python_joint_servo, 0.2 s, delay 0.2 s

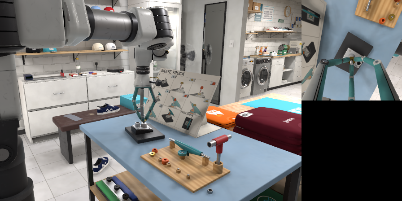R joints 91 -8 -110 52 -77 75 66, 554 195 85, 0 0 -100, -99 14 0, 15, tips 0 -13 200, 12 7 200, -12 6 200. Torso joints 441. Base. Camera 28 -695 437, 52 82 -25, 84 -54 0
arm.servo_j([1.586, -0.144, -1.913, 0.904, -1.347, 1.307, 1.155])
arm.gripper.move(0.015)
arm.move_thumb(0.000, -0.013, 0.200)
arm.move_index(0.012, 0.007, 0.200)
arm.move_middle(-0.012, 0.006, 0.200)
torso.move(0.441)
base.move(0.000, 0.000, 0.000)

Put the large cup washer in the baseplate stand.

arm.servo_j([1.568, -0.146, -1.921, 0.895, -1.355, 1.292, 1.152])
arm.gripper.move(0.000)
arm.move_thumb(0.000, -0.009, 0.199)
arm.move_index(0.006, 0.003, 0.198)
arm.move_middle(-0.006, 0.003, 0.198)
